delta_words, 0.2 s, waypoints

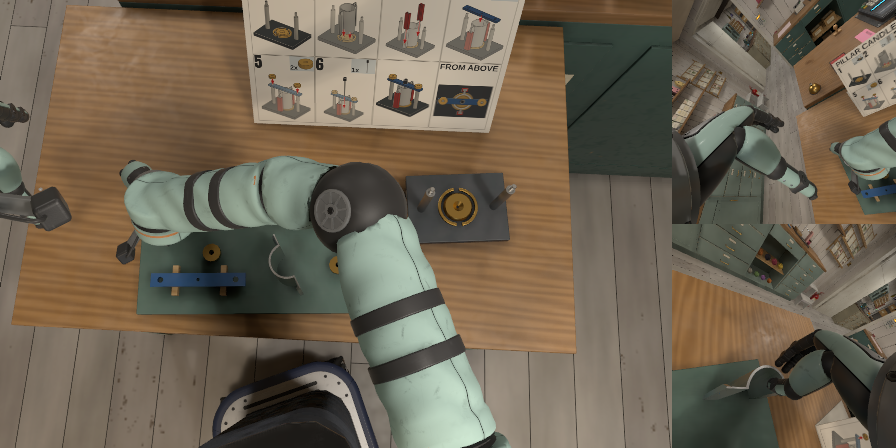R -285 861 244, 0 100 0, -63 0 78, 18, tips 12 24 104, 18 54 105, 4 55 105. L -272 480 162, 0 100 0, 33 0 -95, 81, tips 13 10 103, 18 -89 104, 3 -90 105. Base. Camera 1829, 0 98 22, 100 0 0

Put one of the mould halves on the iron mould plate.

R down 11 tipaway 0 open 2t500499500i500501500m500500500 L right 0 tipaway 0 B500500500
